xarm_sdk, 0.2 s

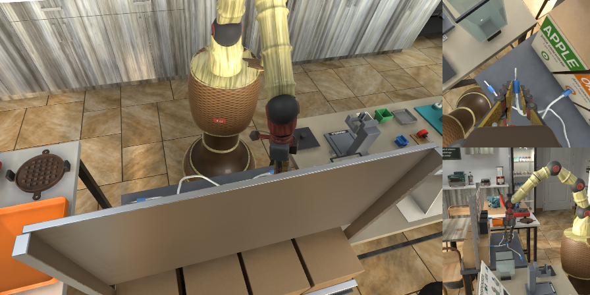R 609 245 156, 6 19 -98, 97 -23 1, 16. Base. Camera 1098 70 876, -62 -4 -78, -10 99 4
arm.set_servo_cartesian([609.3, 244.6, 155.7, 179.2, -11.5, 76.9])
arm.set_gripper_position(101)
base.move(0.0, 0.0, 0.0)

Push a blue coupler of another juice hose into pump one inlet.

arm.set_servo_cartesian([588.0, 214.4, 193.1, 179.4, -10.9, 64.4])
arm.set_gripper_position(1)
base.move(0.1, -0.1, 0.0)
